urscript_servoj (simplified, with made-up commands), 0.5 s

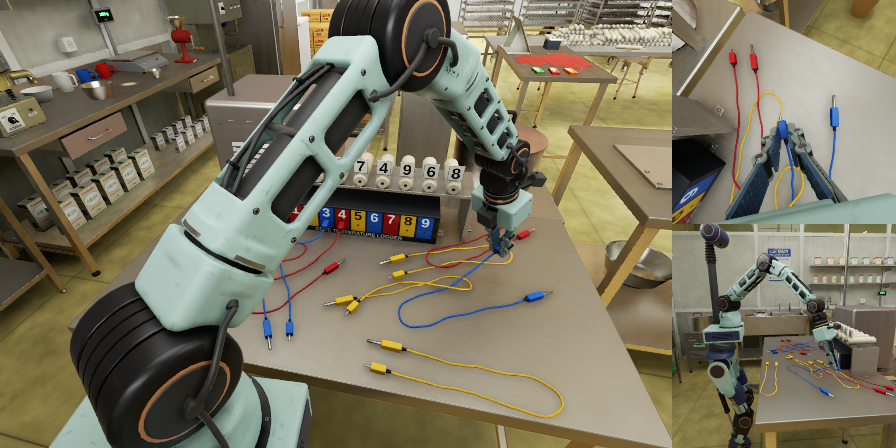R joints 36 50 -8 83 7 27 3, 534 -457 939, 25 -28 -93, -75 -66 0, 14. Torso joints 425. Base. Camera -110 -181 1465, 79 13 -60, 14 -99 -3
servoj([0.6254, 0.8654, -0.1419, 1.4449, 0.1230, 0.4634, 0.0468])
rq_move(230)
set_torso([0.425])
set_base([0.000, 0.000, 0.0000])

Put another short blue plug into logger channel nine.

servoj([0.7811, 0.7695, 0.2130, 1.7004, 0.0351, 0.3288, -0.4312])
rq_move(255)
